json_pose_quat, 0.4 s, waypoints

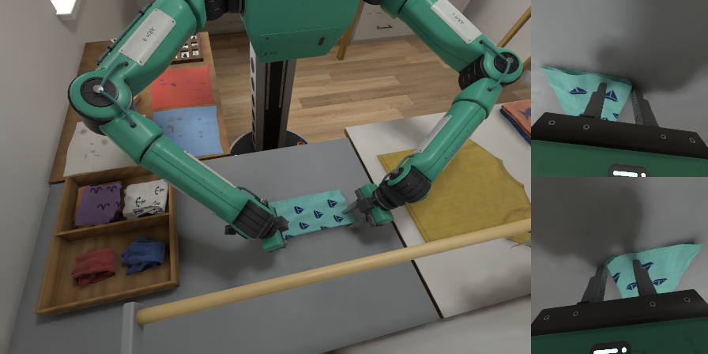R 613 -163 16, -3 42 -91, -100 0 4, 40. L 613 54 16, -3 -43 -90, 100 1 -4, 39. Base. Camera 826 -283 719, -50 15 -85, 24 97 3
{"right": {"position": [0.613, -0.163, 0.016], "rotation": [0.138, -0.687, 0.695, 0.163], "gripper": 0.040}, "left": {"position": [0.613, 0.054, 0.016], "rotation": [0.144, 0.684, 0.695, -0.169], "gripper": 0.039}, "base": [0.000, 0.000, 0.000]}

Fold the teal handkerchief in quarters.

{"right": {"position": [0.608, -0.163, 0.014], "rotation": [0.137, -0.687, 0.695, 0.161], "gripper": 0.025}, "left": {"position": [0.608, 0.055, 0.014], "rotation": [0.141, 0.684, 0.695, -0.169], "gripper": 0.025}}
